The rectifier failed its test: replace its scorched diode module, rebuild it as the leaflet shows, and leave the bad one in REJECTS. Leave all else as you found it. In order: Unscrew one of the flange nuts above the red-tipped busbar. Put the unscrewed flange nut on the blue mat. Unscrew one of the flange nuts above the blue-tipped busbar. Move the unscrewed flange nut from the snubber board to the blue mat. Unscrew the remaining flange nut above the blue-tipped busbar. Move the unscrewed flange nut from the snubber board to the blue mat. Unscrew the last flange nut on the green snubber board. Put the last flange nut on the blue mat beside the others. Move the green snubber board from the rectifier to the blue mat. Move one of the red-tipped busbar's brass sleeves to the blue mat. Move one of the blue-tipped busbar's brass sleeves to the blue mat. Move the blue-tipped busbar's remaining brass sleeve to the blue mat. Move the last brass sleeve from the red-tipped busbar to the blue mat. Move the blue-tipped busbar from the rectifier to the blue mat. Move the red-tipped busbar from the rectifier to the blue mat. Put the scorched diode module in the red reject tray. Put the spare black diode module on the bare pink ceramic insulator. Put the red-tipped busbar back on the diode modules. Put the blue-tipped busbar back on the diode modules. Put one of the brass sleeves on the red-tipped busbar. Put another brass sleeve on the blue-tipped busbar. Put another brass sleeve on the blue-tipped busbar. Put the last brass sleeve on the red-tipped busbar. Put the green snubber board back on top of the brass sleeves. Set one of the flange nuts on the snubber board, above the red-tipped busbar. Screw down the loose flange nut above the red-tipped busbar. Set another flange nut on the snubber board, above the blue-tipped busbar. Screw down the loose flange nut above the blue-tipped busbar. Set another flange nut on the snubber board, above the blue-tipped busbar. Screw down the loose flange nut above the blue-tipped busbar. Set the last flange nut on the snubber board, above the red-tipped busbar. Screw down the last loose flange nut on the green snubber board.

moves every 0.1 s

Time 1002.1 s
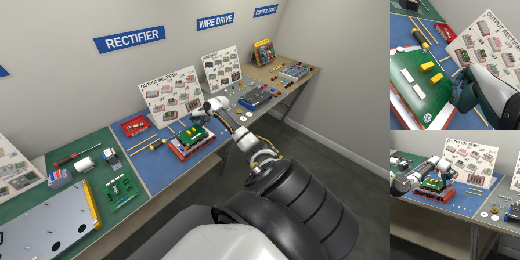C547 R504653403493600504415492552001t517534606i518557608m507544569r490541561l478540556e561610317 E460548

R501498498501541501500
R501499498501542500500
R500499498500544500500
R500499498500547500500
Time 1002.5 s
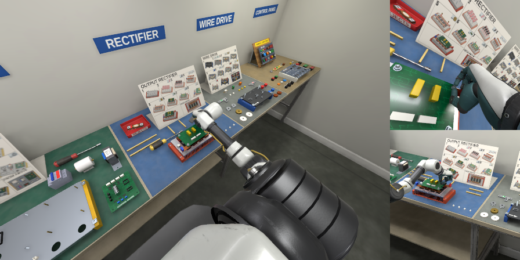C547 R504653403496600508459491591001t517535607i519557608m507544568r490541561l478540556e556619308 E460548

R500499498500551499500
R500499497500549499500
R499499497501532499500
hold
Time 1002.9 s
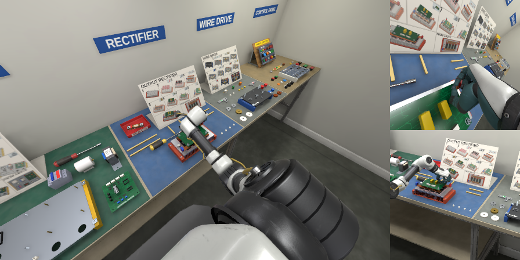C547 R505653402501600509519491598001t517535607i519557608m507544568r490541561l478540556e538624305 E460548

hold
Rm500500501
Rt500502499i500498499
Rt500499500i500501500m500500499
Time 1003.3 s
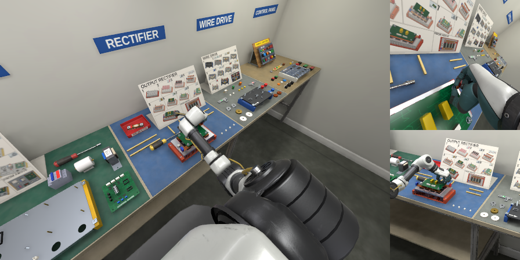C547 R505653402501600509521491597001t517535607i518557608m507544569r490541561l478540556e537624305 E460548

Rt500497501i500502500m500500499
Rt500495501i500504500
R500498499
Rt500499500i499504500m500500501r500500501
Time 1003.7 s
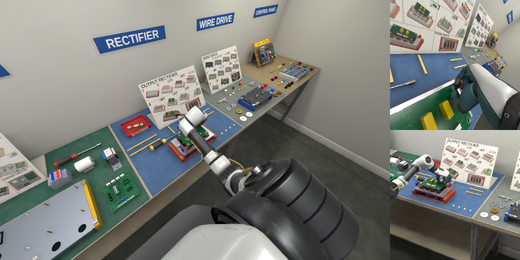C547 R505653402502600509521491597007t517530607i518561608m507544568r490541561l478540556e537624305 E460548

Rt500501499m500500503r500500502l500500502
Rt501501499i500501499m500500505r500499503l501499502
R500497500500486500500r500499503l501499503
R500496501500465500500m499500503r500500502l500500502
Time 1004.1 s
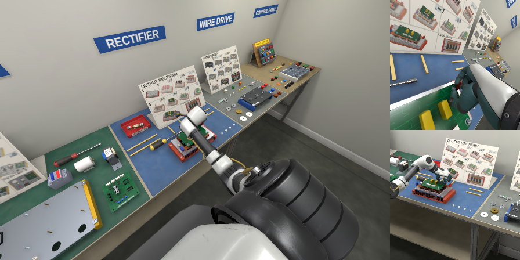C547 R505653403501600509507491599007t517531606i518563608m507544573r490540565l479539558e539624305 E460548

R500496500500452500500r500500502
R500496499500451500500l500500501
R499497499500453500500
R498497500500456501500
